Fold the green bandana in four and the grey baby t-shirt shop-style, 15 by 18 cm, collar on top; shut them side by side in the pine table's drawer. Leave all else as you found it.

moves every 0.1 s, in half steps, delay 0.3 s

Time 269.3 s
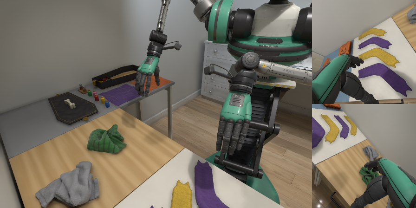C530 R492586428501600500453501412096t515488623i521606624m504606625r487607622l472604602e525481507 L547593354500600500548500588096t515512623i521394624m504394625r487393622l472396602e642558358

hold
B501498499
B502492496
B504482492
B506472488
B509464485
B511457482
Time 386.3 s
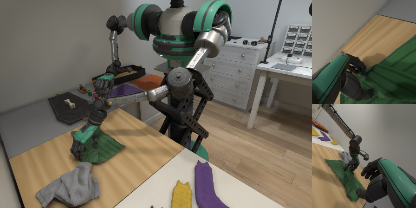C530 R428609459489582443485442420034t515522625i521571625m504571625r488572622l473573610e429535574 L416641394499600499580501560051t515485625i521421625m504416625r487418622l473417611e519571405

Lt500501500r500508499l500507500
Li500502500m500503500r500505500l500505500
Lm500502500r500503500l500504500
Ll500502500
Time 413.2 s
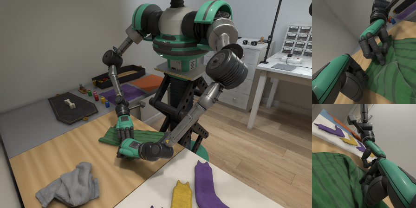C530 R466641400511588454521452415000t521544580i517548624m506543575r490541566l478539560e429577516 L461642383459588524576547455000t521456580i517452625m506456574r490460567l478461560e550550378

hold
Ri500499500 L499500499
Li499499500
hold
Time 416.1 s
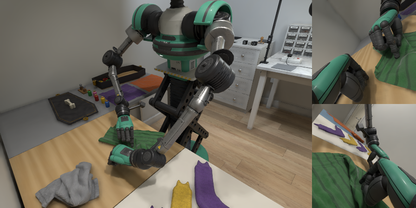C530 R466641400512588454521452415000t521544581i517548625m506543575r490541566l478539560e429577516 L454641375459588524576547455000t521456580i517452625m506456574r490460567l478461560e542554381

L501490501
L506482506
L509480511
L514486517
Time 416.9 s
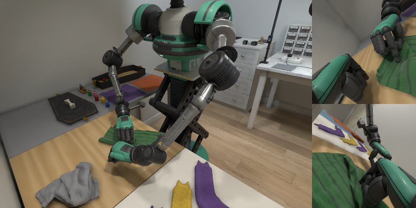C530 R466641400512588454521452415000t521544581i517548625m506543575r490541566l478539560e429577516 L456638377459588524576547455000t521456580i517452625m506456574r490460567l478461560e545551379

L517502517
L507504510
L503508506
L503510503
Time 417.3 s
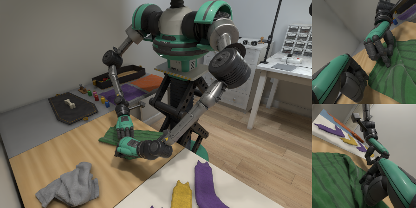C530 R466641400512588454521452415000t521544581i517548625m506543575r490541566l478539560e429577516 L461638382459588524576547455000t521456580i517452625m506456574r490460567l478461560e552549377

L501514501
L500516500
hold
L500504500
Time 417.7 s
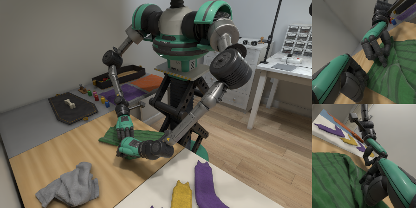C530 R466641400512588454521452415000t521544581i517548625m506543575r490541566l478539560e429577516 L461640383459588524576547455000t521456580i517452625m506456574r490460567l478461560e553550378

hold
hold
hold
L500500497
L497500494
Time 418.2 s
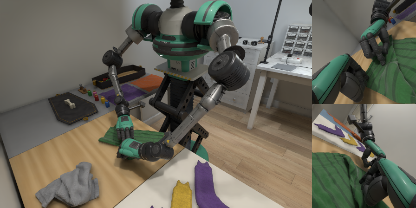C530 R466641400512588454521452415000t521544581i517548625m506543575r490541566l478539560e429577516 L461641383459588524576547455000t521456580i517452625m506456574r490460567l478461560e552551378

L496500493
L494500494
L496500496
L496500496
L496500496
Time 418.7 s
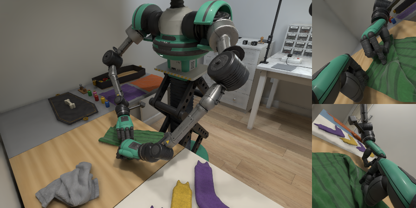C530 R466641400512588454521452415000t521544581i517548625m506543575r490541566l478539560e429577516 L461641382459588524576547455000t521456580i517452625m506456574r490460567l478461560e552552378

L494500494
L496500493
L496500493
L497500494
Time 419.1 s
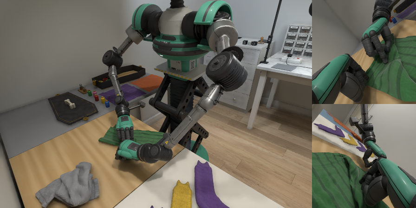C530 R466641400512588454521452415000t521544581i517548625m506543575r490541566l478539560e429577516 L460641381459588524576547455000t521456580i517452625m506456574r490460567l478461560e551552379

L497500494
L496500493
L494500494
L496500496
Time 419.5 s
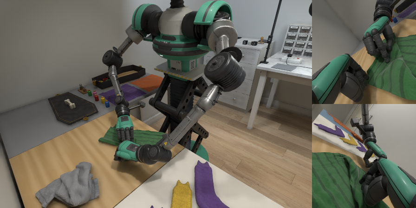C530 R466641400512588454521452415000t521544581i517548625m506543575r490541566l478539560e429577516 L459641380459588524576547455000t521456580i517452625m506456574r490460567l478461560e549552379

L496500496
hold
L499498499
hold
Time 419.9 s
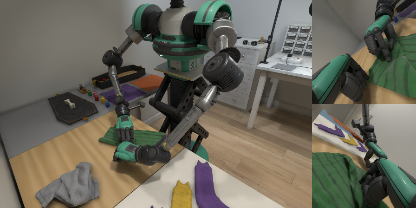C530 R466641400512588454521452415000t521544581i517548625m506543575r490541566l478539560e429577516 L458641379459588524576547455000t521456580i517452625m506456574r490460567l478461560e548553379

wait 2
L500482500
L500466503
L500464503
L503478508
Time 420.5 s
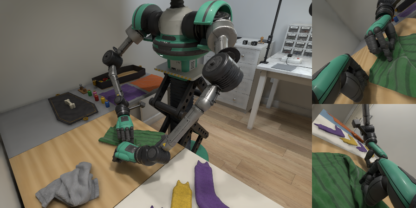C530 R466641400512588454521452415000t521544581i517548625m506543575r490541566l478539560e429577516 L458641379459588524576547455000t521456580i517452625m506456574r490460567l478461560e548553379

L514490517
L523498525
L526502525
L521504521e514492497
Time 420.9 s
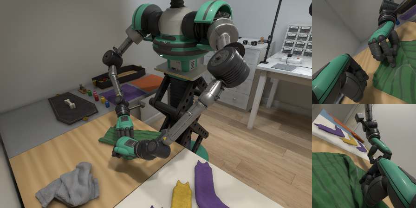C530 R466641400512588454521452415000t521544581i517548625m506543575r490541566l478539560e429577516 L459635380459588524576547455000t521456580i517452625m506456574r490460567l478461560e551548377

L513506513e504496499
L504508504e497502500
L499516501e494512503
R499504501503500500500 L499518499
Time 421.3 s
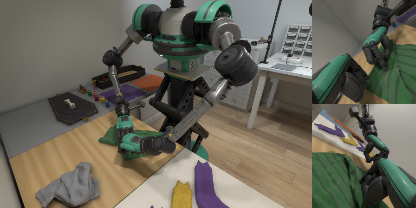C530 R466641400511588454521452415000t521544581i517548625m506543575r490541566l478539560e429577516 L463636385459588524576547455000t521456580i517452625m506456574r490460567l478461560e556547376

L500520500
L500520500
L500514503
Ri501498499
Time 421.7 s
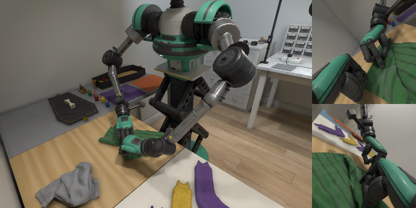C530 R466641400512588454521453414000t521544581i517548625m506543575r490541566l478539560e429577515 L463639385459588524576547455000t521456580i517452625m506456574r490460567l478461560e555548377

L500500500
Ri500498499
Ri500500499
L499500499
Ri500501500 L496500496
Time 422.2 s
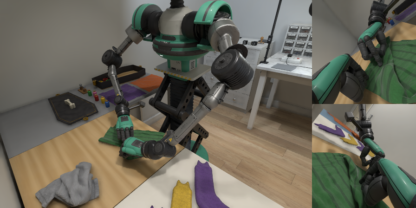C530 R466641400512588454521453414000t521544580i518547624m506543575r490541566l478539560e429576515 L464641385459588524576547455000t521456580i517452625m506456574r490460567l478461560e554550377

L493500493
Ri499502500 L493500493
R500504500i499503500 L493500493
L493500493
Ri499504501 L494500492
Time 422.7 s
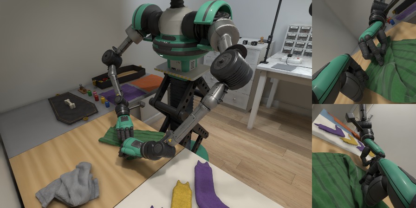C530 R466641400512588454521453414000t521544580i518547624m506543575r490541566l478539560e429576515 L463641384459588524576547455000t521456580i517452625m506456574r490460567l478461560e553551378

L494500492
Ri499505501 L494500492
Ri499505501 L493500493
Ri499506501 L493500493
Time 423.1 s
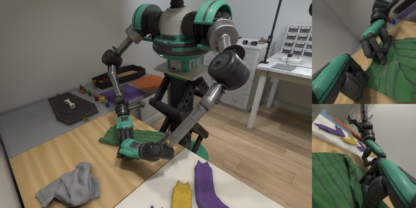C530 R466641400512588455521453414000t521544580i517547624m506543575r490541566l478539560e429576515 L462641383459588524576547455000t521456580i517452625m506456574r490460567l478461560e552551378

L493500493
Ri499506501 L494500492
Ri499506501 L494500492
Ri499506501 L493500493
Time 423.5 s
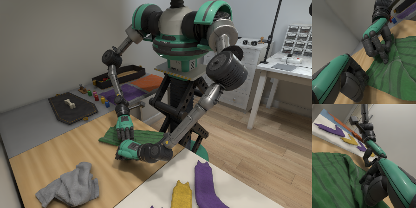C530 R466641400512588455521453414000t521544580i517548625m506543575r490541566l478539560e429576515 L460641381459588524576547455000t521456580i517452625m506456574r490460567l478461560e550552378

Ri499506501 L493500493
L493500493
Ri499505501 L494500492
L494500492
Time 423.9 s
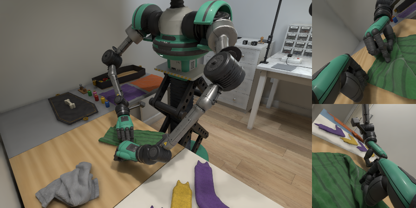C530 R466641400512588455521453414000t521544580i517549625m506543575r490541566l478539560e429576515 L459641380459588524576547455000t521456580i517452625m506456574r490460567l478461560e549552379

L494502492
L494500492
L493500493
L493500493
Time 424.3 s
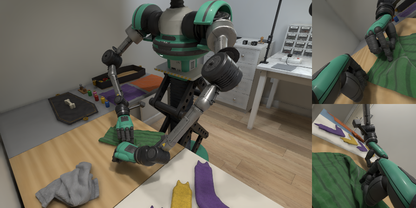C530 R466641400512588455521453414000t521544580i517550625m506543575r490541566l478539560e429576515 L458641378459588524576547455000t521456580i517452625m506456574r490460567l478461560e547553379

L494500492
Ri499505501 L494500492
L493500493
L494500494
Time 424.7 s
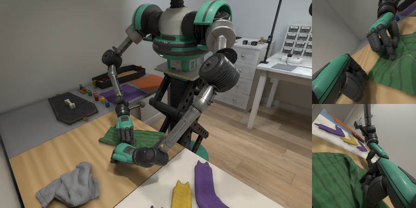C530 R466641400512588455521453414000t521544580i517550625m506543575r490541566l478539560e429576515 L456641377459588524576547455000t521456580i517452625m506456574r490460567l478461560e545553380

L494500492
L494500492
Ri499506501 L493500493
L494500494
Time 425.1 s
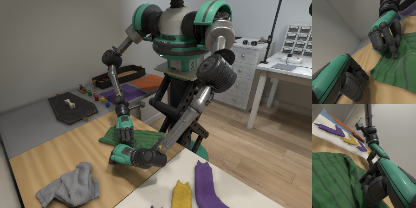C530 R466641400512588455521453414000t521544580i517550625m506543575r490541566l478539560e429576515 L455641375459588524576547455000t521456580i517452625m506456574r490460567l478461560e544554381

hold
hold
hold
R500498500 L500496500499500499500
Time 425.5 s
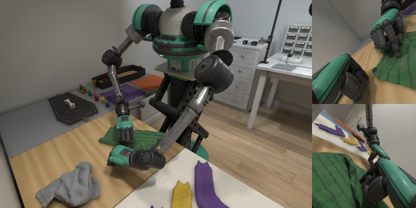C530 R466641400512588455521453414000t521544580i517551625m506543575r490541566l478539560e429576515 L454641374459588524576547455000t521456580i517452625m506456574r490460567l478461560e542555382

R500494500 L499490499
R500486500500502500500i499504500 L499484499500498497500
R499478501500504500500i500501500 L499480499499496496500
R500470503i500498499 L499474499497494494500
R499468504499504501500i500498499 L500472500497494494500
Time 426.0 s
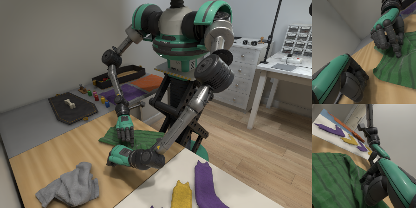C530 R466641400512588455521453414000t521544580i517551625m506543575r490541566l478539560e428576515 L454641374460588523576547455000t521456580i517452625m506456574r490460567l478461560e542554381

R499468507499504501500i500501500 L500474503497490494500
R499472510500506500500i500502501e489486511 L500478503499484493500
R496472513499508499500i500502501e489488514 L500480503500478492500
R493472516499510499500e492492520 L501480501501472490500
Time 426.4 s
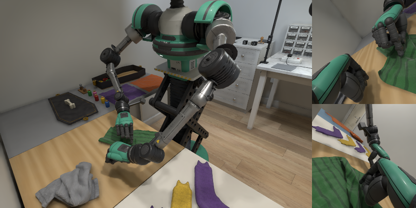C530 R466636400510588454519453414000t521544580i517547624m506543575r490541566l478539560e426573516 L454636373462590521579543457000t521456580i517452625m506456574r490460567l478461560e545549379

R489474520500510500500 L504480501500470489500
R487472524499508501500 L503478503500470489500
R483474531497508500500 L503480503500472489500
R480474537499510499500 L506482503501472490500
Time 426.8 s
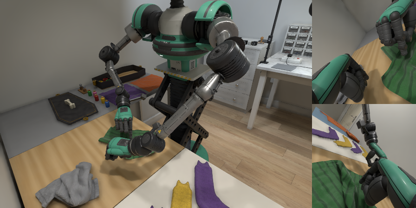C530 R465630403508588453514453413000t521544581i517548625m506543575r490541566l478539560e424571520 L454632374465592515587538469000t521456580i517452625m506456574r490460567l478461560e551543376

R478474543500510500500 L506482503499472490500
R476474544500510500500 L506482503499472490500
R472476548499508501500 L506482503500470489500
R471478552499508499500 L508484503500470489500
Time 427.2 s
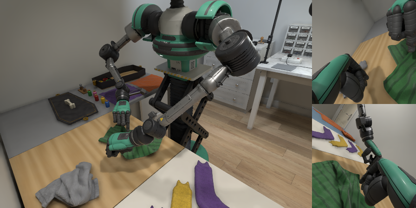C530 R461625409505588452509452413000t521544581i517548625m506543575r490541566l478539560e423570527 L455628374470595509594531487000t521456580i517452625m506456574r490460567l478461560e556537375

R466478557499508499500 L508486503500470489500
R466478562500510500500 L510488504500472489500
R462478567499510501500 L510488504501472490500
R461478568499510501500e505456572 L511488503500472492500
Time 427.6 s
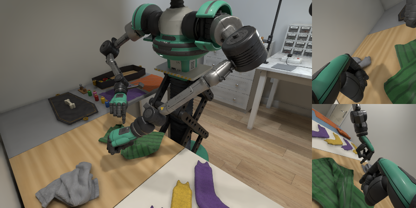C530 R456620418502587451503451413000t521544581i517548625m506543575r490541566l478539560e422566538 L456625374476597503597524507000t521456580i517452625m506456574r490460567l478461560e559534374

R458482574499508499500 L513490504500470489500
R457482575500508500500 L513490504500472489500
R459484572500508500500 L510492504500474489500
R464484562500508500500 L509494503500478492500
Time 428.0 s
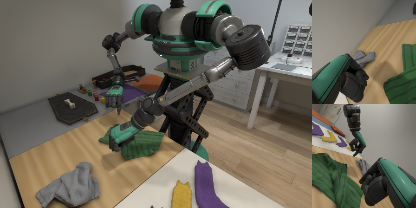C530 R448616431498587451498450413000t521544581i517548625m506543575r490541566l478539560e423559553 L459623374483598499595517526000t521456580i517452625m506456574r490460567l478461560e562534374

R471490550 L507496504500482494500
R479494535500504500500 L507500501499488496500
R489496520 L504500501500494497500
hold
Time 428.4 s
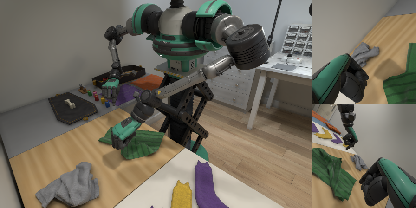C530 R440612446496587450493450414000t521544581i517548625m506543575r490541566l478539560e426548566 L461621375490599497589510544000t521456580i517452625m506456574r490460567l478461560e561533374

hold
hold
Lt500499502i499497501
Lt499502518i499483504m499499512r500501504l500501501
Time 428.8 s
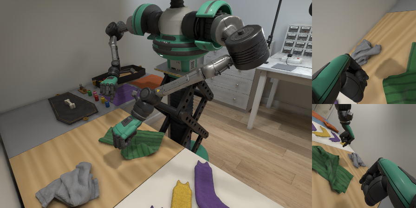C530 R437611450495587450491450414000t521544581i517548625m506543575r490541566l478539560e427544570 L462621375492600496587509549000t521456580i517452625m506456574r490460567l478461560e561533374

Lt497519538i500466504m498491532r500499524l501503514
Lt495542540i502457501m498462547r498473550l499490538
Lt496551523i504463497m498441536r497445549l495456545
Li504474495m500449516r497437527l493437527
Lt499517498r500459504l497452505
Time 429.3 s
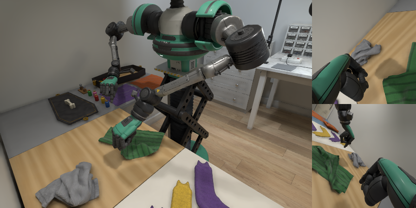C530 R437611450495587450491450414000t521544581i517548625m506543575r490541566l478539560e427544570 L462621375492600496587509548000t520459601i516435628m506456590r490462575l478463564e561533374

Lt499507498m500491499r501482497l499474493
R500500500
Lm500499500r500498500l499494497
hold
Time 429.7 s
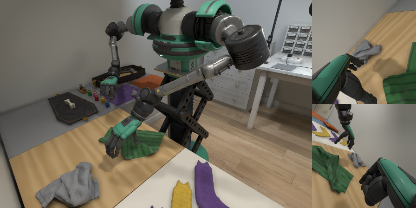C530 R437611450495587450491450414000t521544581i517548625m506543575r490541566l478539560e427544570 L462621375492600496587509548096t516509624i521397625m504396626r487399623l472406607e561533374

Rt500500504i499504501m500500501
Rt499496522i499521504m499502515r500498507l500499502
Rt497476540i499537503m498516536r499505532l501498520
Rt495452537i502545500m498548546r498529551l498515542
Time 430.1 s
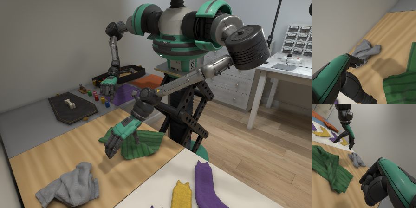C530 R437611450495587450491450414000t521544581i517548625m506543575r490541566l478539560e427544570 L462621375492600496587509548096t515512623i521396625m504394625r487393622l472396602e561533374

Rt496449519i504538496m499557532r499556545l494550543
Rt498469503i503524495m500545512r498559521l494562522
Rt499486498i503514497m500521501l496548499
Rr499517498l500518494
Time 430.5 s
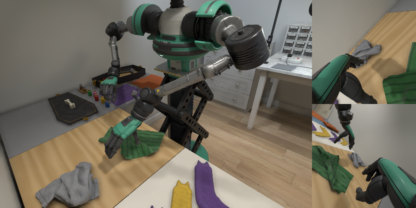C530 R437611450495587450491450414054t516511624i518587628m504574621r490555612l477544594e427544570 L462621375492600496587509548096t515512623i521396625m504394625r487393622l472396602e561533374

Rt500497499l500508496
hold
hold
hold
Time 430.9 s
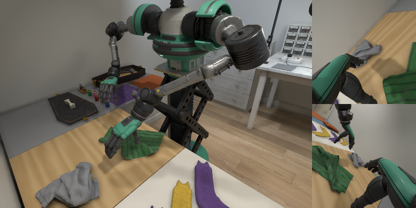C530 R437611450495587450491450414096t515488623i521605624m504606625r487605622l473599605e427544570 L462621375492600496587509548096t515512623i521396625m504394625r487393622l472396602e561533374

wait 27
L497500503500494500500t500491502i500503501m500503500r500503500l500502501
L494500506500488500500t500485502i500509501m500509500r500509500l501506503
L492502509501486499500t500483501i500511500m500512500r500511500l501508504
L492502509501488499500t500488500m500512500r500511500
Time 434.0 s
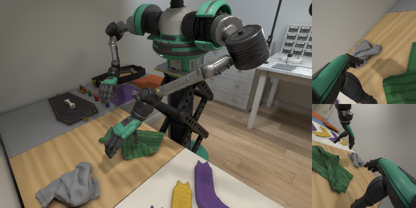C530 R437611450495587450491450414096t515488623i521606624m504606625r487607622l472604602e427544570 L462621375492600496587509549096t515512623i521396625m504394625r487393622l472396602e561533374

L492502509501488499500t500489500i500504498m500512500r500511500l500505503
L494504509500486500500t500488500i500506499m500512500r500511500l500506503
L494506509501486499500t500484500i500512500m500512500r500511500l500509503
L494506509501486499500i500512500m500512500r500512500l500512502
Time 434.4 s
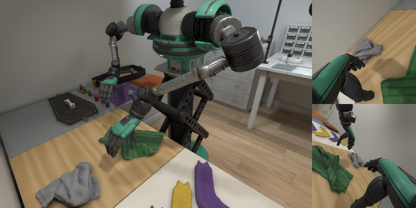C530 R437611450495587450491450414096t515488623i521606624m504606625r487607622l472604602e427544570 L461622377493600496582508556070t515493624i521409626m504408625r488407622l473404606e558535374

L494506506501486499500t500497500i500512500m500512500r500512500l500512500
L494506506500488500500t500499500i500511500m500505500r500511500l500510499
L494508506500488497500t500498500i500505500m500505500r500506500l500509500
L496508504500486497500i500504500
